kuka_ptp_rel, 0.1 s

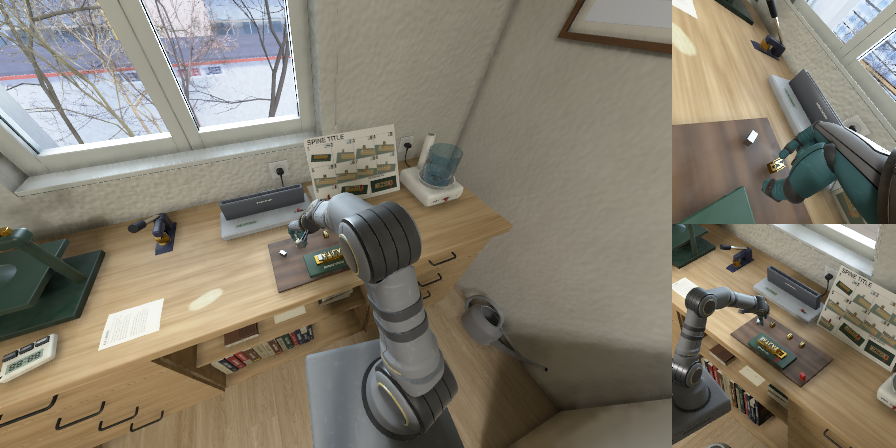R joints -24 25 -12 107 54 23 -69, 518 169 88, 0 -1 -100, 79 61 -1, 20, tips 13 17 104, 13 62 105, 5 36 62. Torso joints 571. Camera 18 143 684, 68 -14 -72, -20 -98 0

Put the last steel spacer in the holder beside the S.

PTP_REL {A1 0.20, A2 2.07, A3 1.04, A4 -1.99, A5 -0.03, A6 0.29, A7 -0.92}
GRIP(20.0)
